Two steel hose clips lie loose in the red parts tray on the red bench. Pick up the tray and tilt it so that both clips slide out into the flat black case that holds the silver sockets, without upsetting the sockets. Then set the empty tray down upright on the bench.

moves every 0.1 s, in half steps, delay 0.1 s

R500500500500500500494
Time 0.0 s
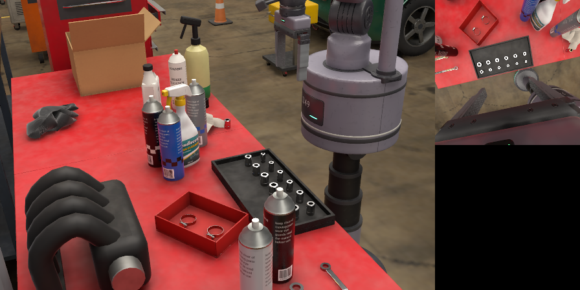C529 R540623570500600500465500594110e581529634

R493506490496496502500
R484518474492492506483
R474530457485486511500
R466540443480480514473
R461546434476480515500
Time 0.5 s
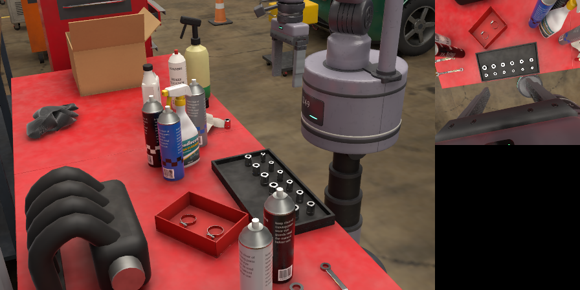C529 R536627563495600492457505590083e580530632

R458552431475480518488
R457556429476480520500
R456558428474482520488
R456560428475484522500
R457562429478486523489
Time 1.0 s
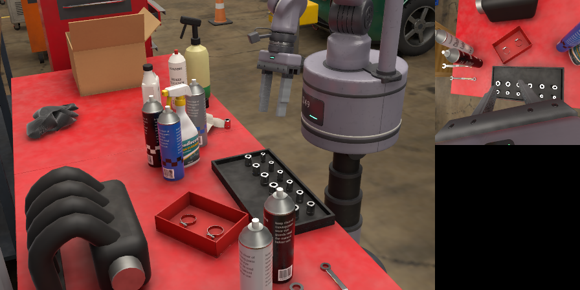C529 R526641546484595472441514580056e574536623

R457562429478486523500
R458564431478486523500
R457566434480488524500
R460566435480490524500
R461566434480490524500
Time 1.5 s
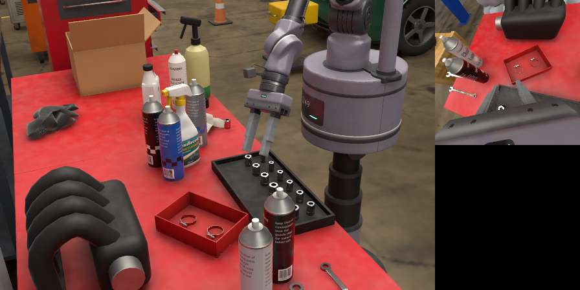C529 R514659528471584453429513569045e566548609

R460568437482490528500
R461568439481492531500
R462568440481492531500
R467562447482494528500
R475550459485496524500
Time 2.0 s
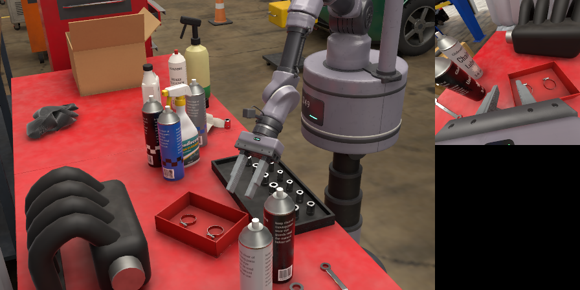C529 R502679509456564437420504560045e558570595

R484530474490498516500
R495512489494498507500
hold
hold
R497502499500500500495
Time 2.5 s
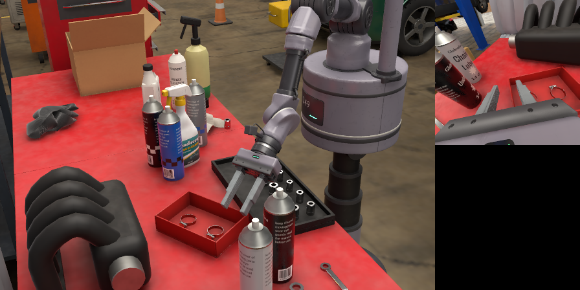C529 R499685504452556433419500558045e556582590

R490514487
R480530476
R475546469
R479556472
R485554481
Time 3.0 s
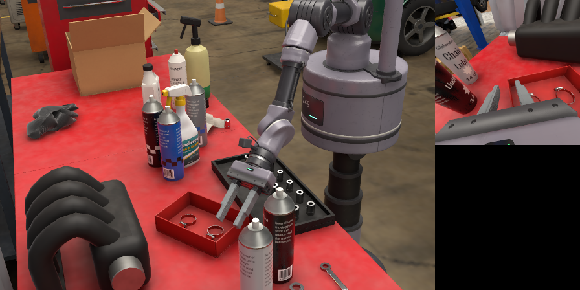C529 R495691500452556433419500559040e555591588

R491546489
R496536495
R499526498
hold
R502504499
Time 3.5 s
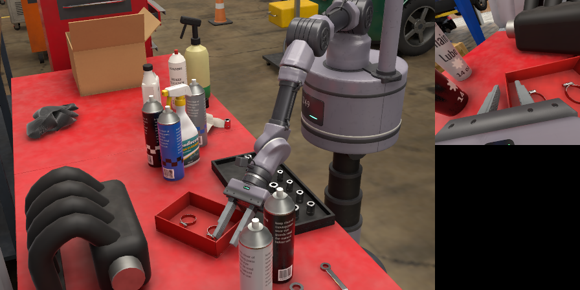C529 R493703497452556433419500559040e553604587

hold
R500500500500500500460
hold
hold
hold
hold
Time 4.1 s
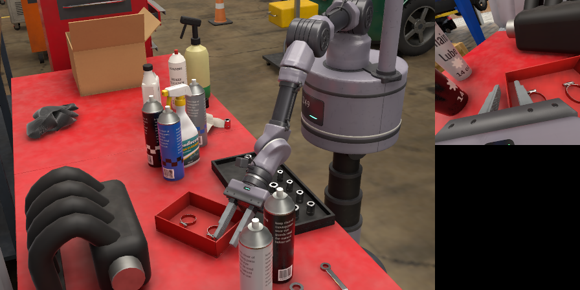C529 R493703497451556433419500559037e553604587

hold
R500492500
R500478500
R500460500
R500442500
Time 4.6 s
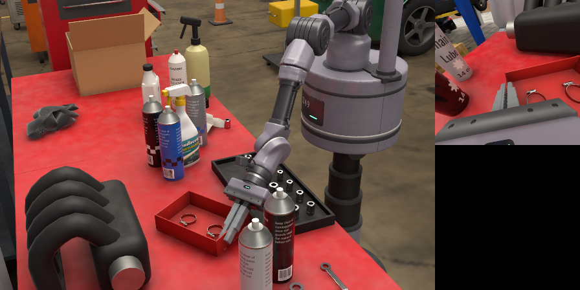C529 R493701497452556433419501559004e553602587

R500446500
R500472500
hold
hold
R520480504503502497500
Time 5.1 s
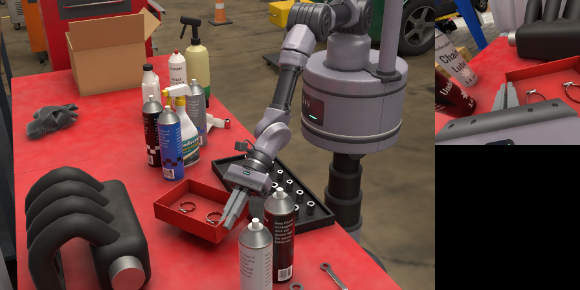C529 R493692497452556433419501559004e554594588

R543458507505504491500
R555440501502510484500
R558428492497516475500
R552426488493518470500
R545428488491518471500
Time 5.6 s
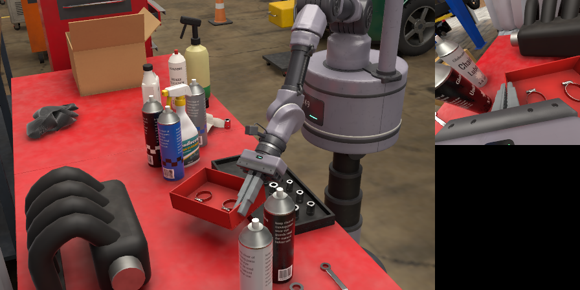C529 R504680497454562436425512565004e561580589

R538430492491518471500
R535434495490516469500
R529438500488516468500
R523440503487514471500
R515452504491512475500
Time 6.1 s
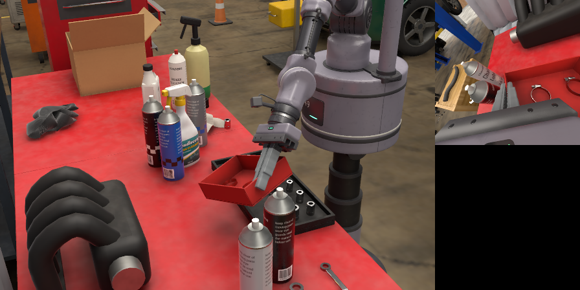C529 R513663495462567437443536574004e566565594

R510466507493510479500
R508468507493510479500
R508466512491512475500
R505464515488514473500
R499466518487516471500
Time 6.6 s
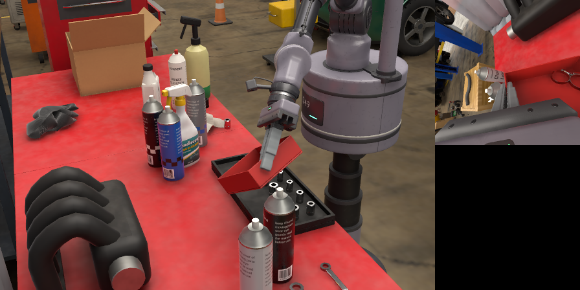C529 R517651496471569433465557574004e567558599

R494472520487516471500
R490476522487516471500
R487484524485516472500
R480488524485518472500
R477494526487518471500
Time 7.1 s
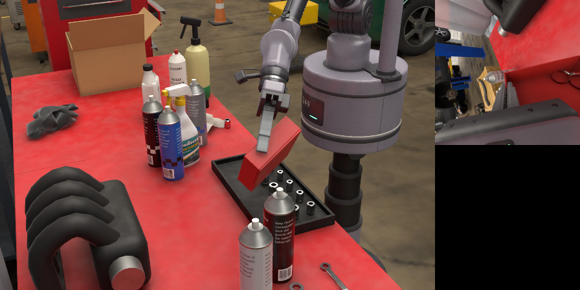C529 R515643501480566427496573568004e564553605

R474500529487520471500
R470508531488522473500
R468512530488522474500
R465520534488522474500
R461526535486522473500
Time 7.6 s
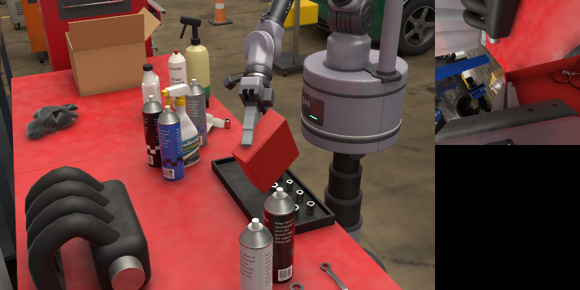C529 R507644508482560422529579554004e558552610

R462532537486524473500
R461536540488524474500
R460542542489526476500
R460544542489526476500
R464542542486522478500
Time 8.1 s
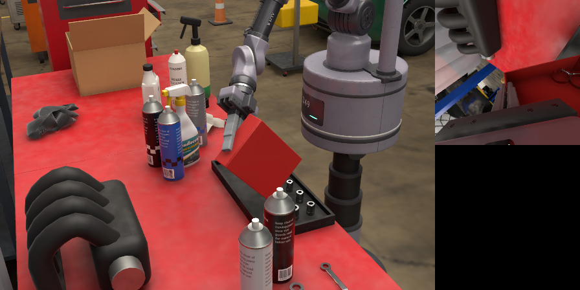C529 R497652517478555419556575536004e550557612

R469538543482516480500
R474530540477508482500
R482522537471502485500
R486516533469500485500
R488514527469500485500
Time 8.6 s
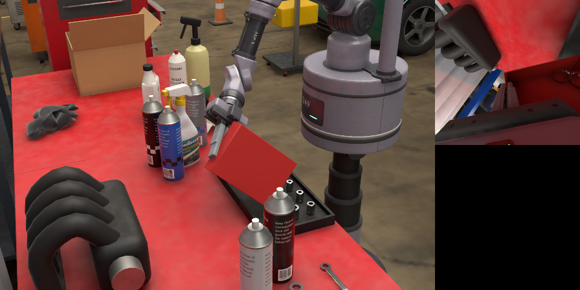C529 R488662529475541412574567511004e539567615

R490514522467500486500
R492516517467500486500
R494516511473498488500
R497514508481498491500
R499508503489500494500
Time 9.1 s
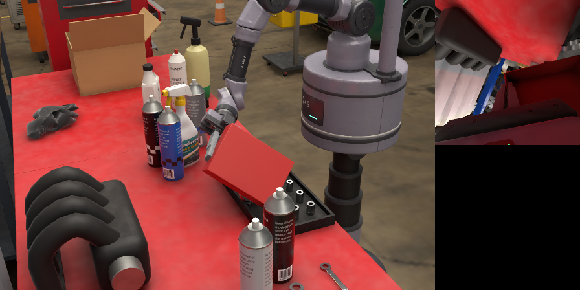C529 R485667535479518404582557493004e528582618

hold
hold
R500498500499500498500
hold
R502498499
R504490498507500501500
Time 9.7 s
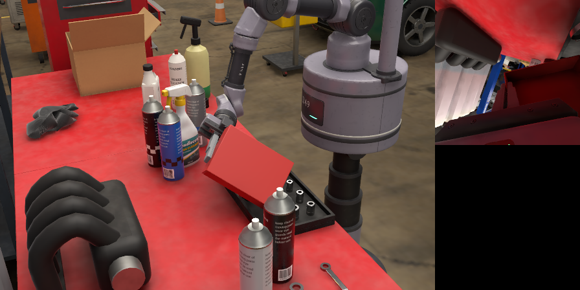C529 R485668535479513403583555490004e527586618

R505478496518500505500
R507466490526500510500
R510458482532500512500
R512456477534500513500
R515460471536500512500
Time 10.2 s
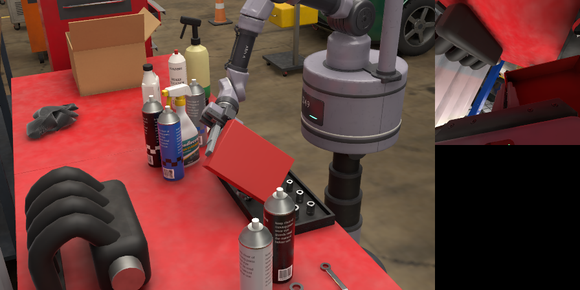C529 R487661533478529407578563501004e534572618

R518468463536502512500
R521472460533500514500
R529464458525490517500
R537452457517480519500
R543452459514474520500
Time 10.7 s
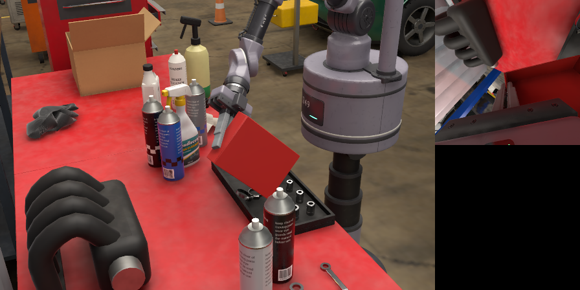C529 R492652523474552419566571524004e549556614

R543458459512472521500
R542466461512474521500
R541472464513476523500
R542482466513476525500
R540488467513476525500
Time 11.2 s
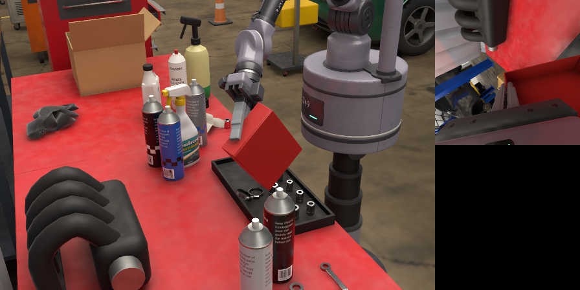C529 R503641512481558421541578548004e557551612

R536496468513478525500
R533500472513478525500
R531508475514480527500
R527512477514480527500
R523518479514482527500
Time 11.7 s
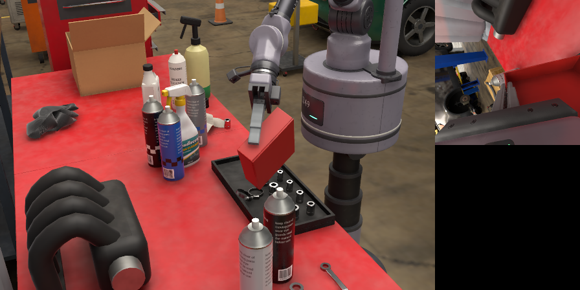C529 R512640504482563425511577562004e562551608

R520522480515482528500
R514528483516482530500
R509530485515484528500
R505532487514486527500
R500530491514488527500
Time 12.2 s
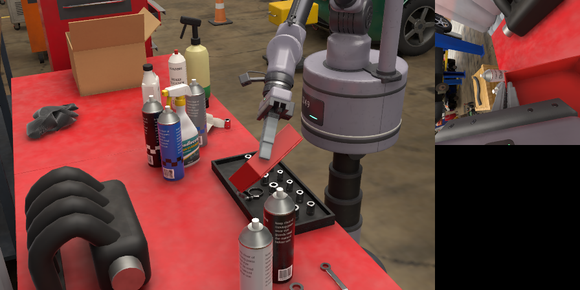C529 R517647497476568431475565572004e566556602

R498530496513488523500
R497530497511490519500
R491538500510490522500
R487546499512488527500
R481556502513486529500
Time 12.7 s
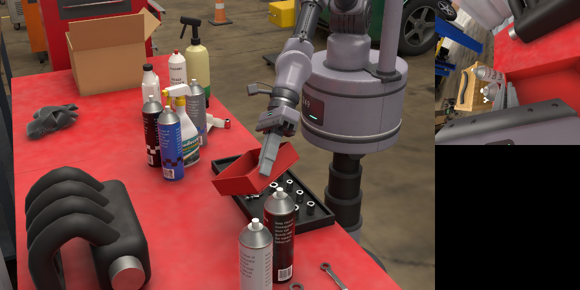C529 R516656494468568435454549574004e566562596

R476560504514484531500
R471564509512482532500
R466568513512482532500
R461570515511482530500
R455572518510482531500
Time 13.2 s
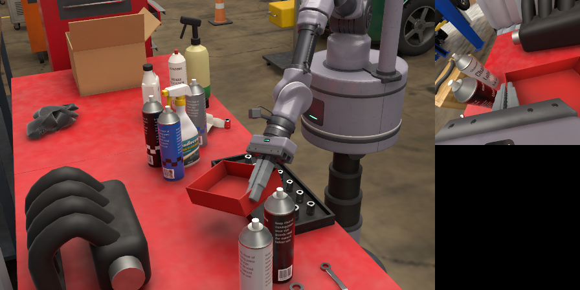C529 R508672495458565436431523568004e563574590

R441574516507484530500
R434576510503488527500
R450582505501494517500
R472580502499500507500
R488560503499502503500
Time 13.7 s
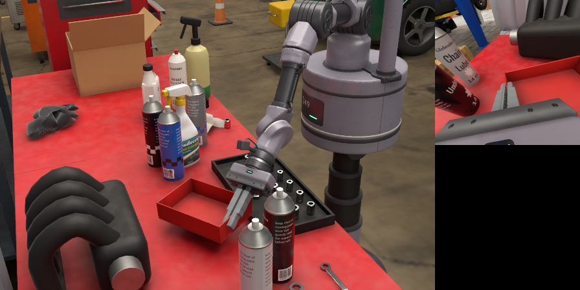C529 R495694496453557433419502558004e554595588

R496538506
R500516504
R501504502
R500502500500500500500
hold
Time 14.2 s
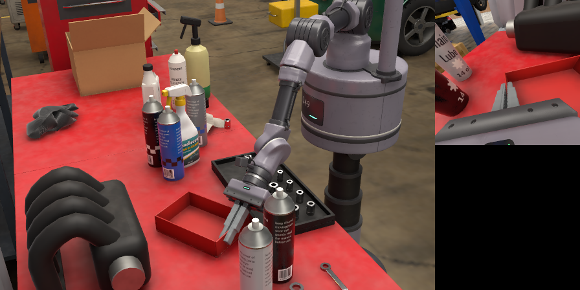C529 R493703497452556433419501559004e553604587

R500500500500500500536
hold
hold
hold
hold
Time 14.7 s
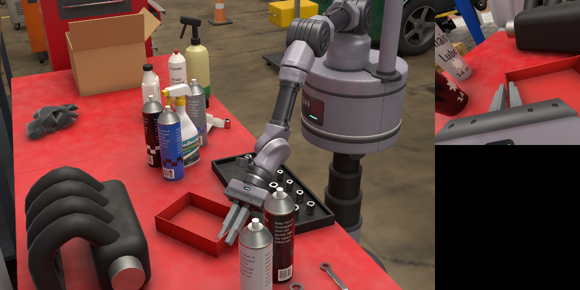C529 R493703497451556433419500559011e553604587

hold
R500498500
R501476502
R502452505500500500504
R507430510
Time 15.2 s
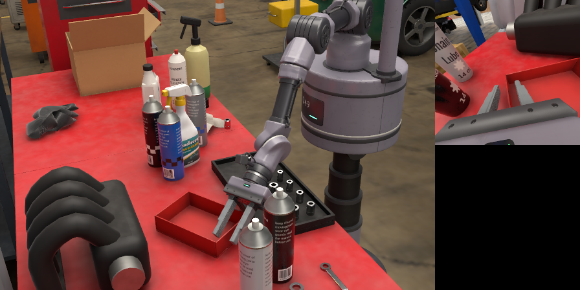C529 R493699497451556433419500559040e553602587

R513416518500500500528
R520412526
R526418532500500500530
R525436535
R520454530
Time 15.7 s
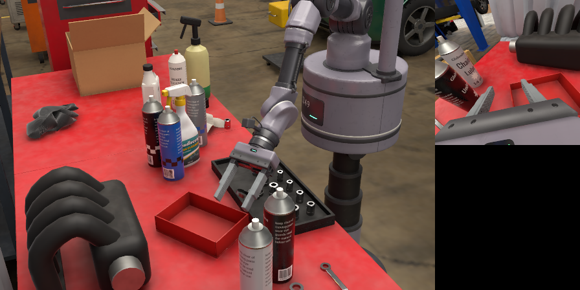C529 R498677504451555432419500559070e557579591

R512474517
hold
hold
hold
hold
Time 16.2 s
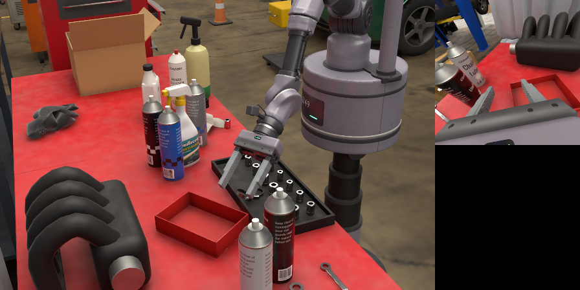C529 R500673507451556433419500559070e559571594

hold
hold
hold
hold
hold
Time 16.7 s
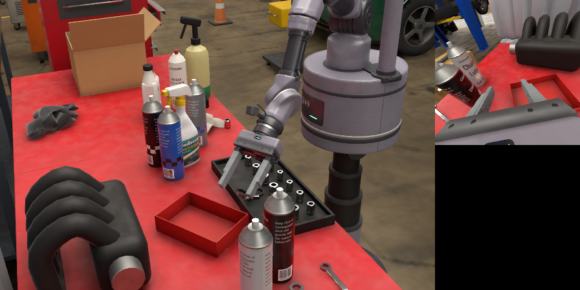C529 R500673507451556433419500559070e558571594

hold
hold
hold
hold
hold
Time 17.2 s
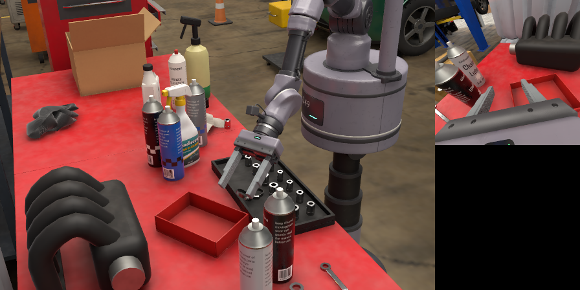C529 R500673507451556433419500559070e558571594

done
